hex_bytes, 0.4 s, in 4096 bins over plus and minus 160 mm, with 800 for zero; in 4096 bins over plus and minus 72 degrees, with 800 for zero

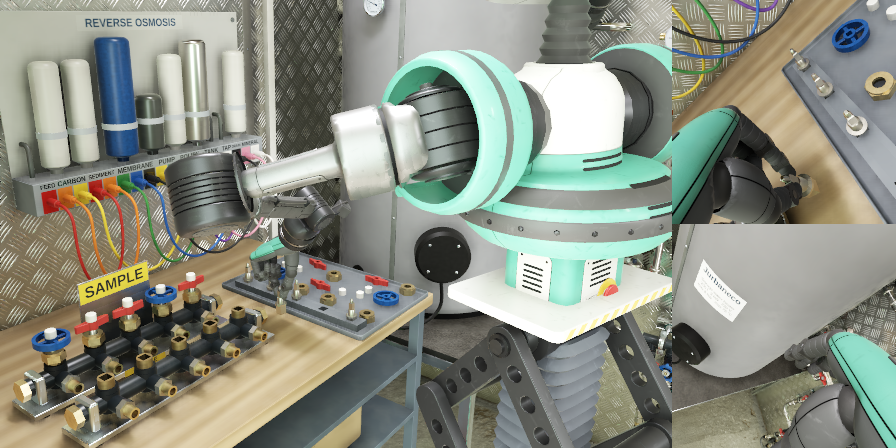R 449 111 1272, 0 100 -1, -13 1 99, 96, tips 15 -12 123, 21 106 124, 4 106 125, -13 107 122, -28 104 102. L -106 523 1121, 0 100 -1, 75 0 -66, 0, tips 15 -37 124, 16 -54 125, 6 -44 64, -10 -41 57, -22 -41 52. Base. Camera 597, 0 32 95, 100 -1 0

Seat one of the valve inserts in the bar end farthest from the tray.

8008008008008008000008008008008008008008008008008008008008008008004418674E28058017DDFFF8008008008008008008017F27EE8057E17ED7FC7F47F8800800800
